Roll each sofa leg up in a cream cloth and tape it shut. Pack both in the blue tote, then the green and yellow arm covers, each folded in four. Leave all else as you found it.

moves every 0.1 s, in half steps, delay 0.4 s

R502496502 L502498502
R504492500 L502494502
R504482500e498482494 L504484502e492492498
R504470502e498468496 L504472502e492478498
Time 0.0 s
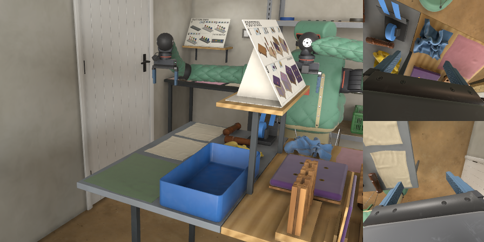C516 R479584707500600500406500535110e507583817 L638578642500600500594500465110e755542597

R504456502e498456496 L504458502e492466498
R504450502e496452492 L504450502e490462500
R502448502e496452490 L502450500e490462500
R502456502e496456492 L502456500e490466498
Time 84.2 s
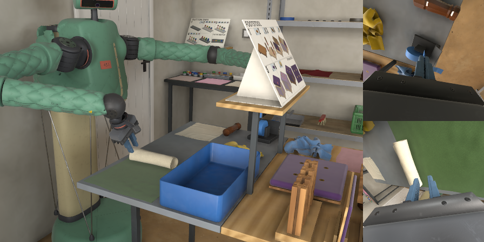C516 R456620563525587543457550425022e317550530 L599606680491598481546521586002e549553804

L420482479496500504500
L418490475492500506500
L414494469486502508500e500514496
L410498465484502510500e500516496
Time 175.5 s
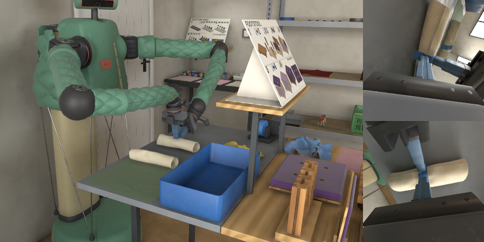C516 R495634637508599512587499450000e412567533 L498639643459556428472417452000e554545787

hold
hold
L500496506
L504488514
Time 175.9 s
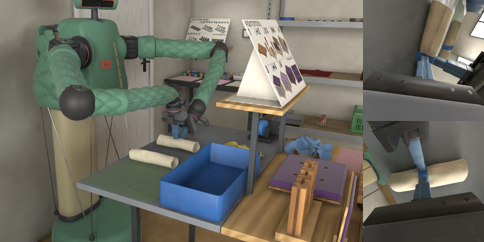C516 R495634637508599512587499450000e412567533 L498640643459556429472417451000e554546786

L506482520
R498504502 L508478524
R498496502 L514470530
R498484502 L517462542502500498500
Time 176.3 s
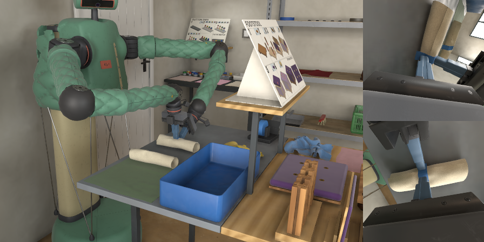C516 R495634637508599512587499450000e412567533 L499639644459557429472418451000e553546787

R498476502 L521454556504500498500
R498472502500502500500 L525450568504500498500
R498478500498510500500 L527450580504500498500
R498486500494518502500 L529450586504500498500
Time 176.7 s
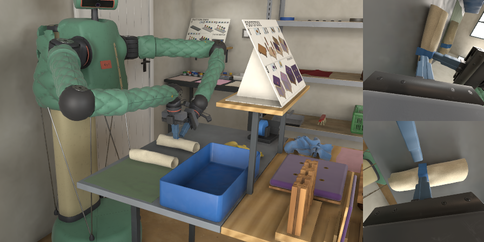C516 R495634637507599512587500450000e412567533 L502634649459557429471418450000e552544795

R498492500494522502500 L527454588504500498500
R500494500494524500500 L527458590504500498500
R500494500492526500500 L523462586504502498500
R498492500492528502500e516504504 L521466582504502498500e449496579
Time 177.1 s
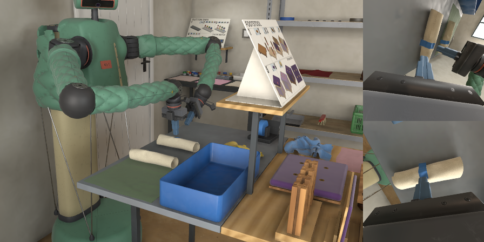C516 R495629637508599511584499446000e412565533 L508624665460560431470420448000e546540815

R498490498492530502500e522496508 L517472572504500498500
R498490498492532500510e524494510 L513478556
R500490500492532500508 L508486532
R500492500492532500516 L502494510502502500500
